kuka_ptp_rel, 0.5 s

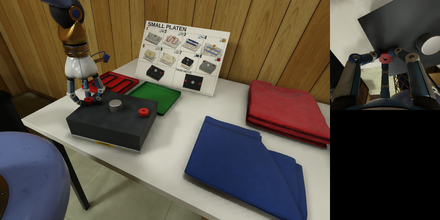R joints -49 35 -35 120 35 35 120, 432 135 98, 0 0 -100, -65 -76 0, 23, tips 0 -18 146, 18 6 146, -18 11 146. Torso joints 578. Camera 109 -271 416, 74 30 -60, 42 -90 7

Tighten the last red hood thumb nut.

PTP_REL {A1 9.09, A2 -3.01, A3 11.51, A4 0.09, A5 -11.58, A6 -3.11, A7 -37.46}
GRIP(8.1)
SET_thumb({thumb_x 0.0, thumb_y -4.9, thumb_z 2.7})
SET_index({index_x -0.4, index_y 9.7, index_z 4.0})
SET_middle({middle_x -8.9, middle_y -1.9, middle_z 6.1})
